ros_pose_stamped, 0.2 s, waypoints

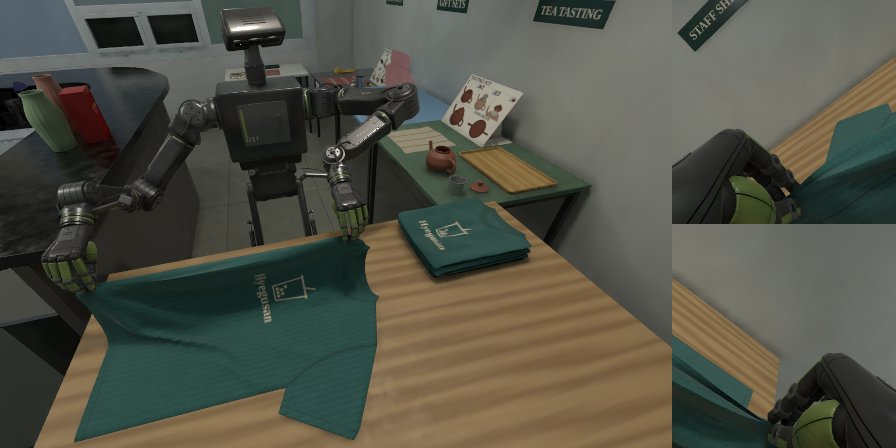R 579 -456 971, 43 0 -90, 90 0 43, 1, tips 15 35 125, 21 50 126, 4 52 126, -12 47 121, -28 49 109. L 579 150 971, 44 0 -90, -90 0 -44, 2, tips 16 -37 125, 23 -55 127, 3 -54 126, -13 -48 122, -28 -49 109. Base. Camera 1151 -17 1488, -76 18 -63, 26 97 -3
right_pose: {position: {x: 0.5786, y: -0.4556, z: 0.9713}, orientation: {x: 0.692, y: 0.688, z: 0.155, w: 0.157}}
right_gripper: {position: 0.0007}
right_thumb: {thumb_x: 0.0145, thumb_y: 0.0354, thumb_z: 0.1253}
right_index: {index_x: 0.0213, index_y: 0.0499, index_z: 0.1255}
right_middle: {middle_x: 0.0037, middle_y: 0.0523, middle_z: 0.1264}
right_ring: {ring_x: -0.0125, ring_y: 0.0472, ring_z: 0.1212}
right_little: {little_x: -0.0275, little_y: 0.0486, little_z: 0.1093}
left_pose: {position: {x: 0.5793, y: 0.1503, z: 0.9709}, orientation: {x: -0.688, y: 0.689, z: -0.160, w: 0.162}}
left_gripper: {position: 0.0022}
left_thumb: {thumb_x: 0.0159, thumb_y: -0.0371, thumb_z: 0.1247}
left_index: {index_x: 0.0229, index_y: -0.0548, index_z: 0.1267}
left_middle: {middle_x: 0.0027, middle_y: -0.0539, middle_z: 0.1263}
left_ring: {ring_x: -0.0130, ring_y: -0.0485, ring_z: 0.1221}
left_little: {little_x: -0.0280, little_y: -0.0486, little_z: 0.1090}
base: {forward: 0.0000, left: 0.0000, turn_left: 0.000}

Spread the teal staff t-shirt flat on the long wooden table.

right_pose: {position: {x: 0.5439, y: -0.4555, z: 0.9376}, orientation: {x: 0.685, y: 0.680, z: 0.183, w: 0.187}}
right_gripper: {position: 0.0000}
right_thumb: {thumb_x: 0.0196, thumb_y: 0.0737, thumb_z: 0.1065}
right_index: {index_x: 0.0186, index_y: 0.0293, index_z: 0.1158}
right_middle: {middle_x: 0.0049, middle_y: 0.0419, middle_z: 0.1206}
right_ring: {ring_x: -0.0124, ring_y: 0.0474, ring_z: 0.1216}
right_little: {little_x: -0.0275, little_y: 0.0495, little_z: 0.1092}
left_pose: {position: {x: 0.5442, y: 0.1500, z: 0.9378}, orientation: {x: -0.682, y: 0.680, z: -0.188, w: 0.191}}
left_gripper: {position: 0.0000}
left_thumb: {thumb_x: 0.0191, thumb_y: -0.0721, thumb_z: 0.1066}
left_index: {index_x: 0.0190, index_y: -0.0325, index_z: 0.1161}
left_middle: {middle_x: 0.0049, middle_y: -0.0422, middle_z: 0.1199}
left_ring: {ring_x: -0.0125, ring_y: -0.0477, ring_z: 0.1212}
left_little: {little_x: -0.0279, little_y: -0.0490, little_z: 0.1090}
base: {forward: 0.0000, left: -0.0005, turn_left: 0.000}
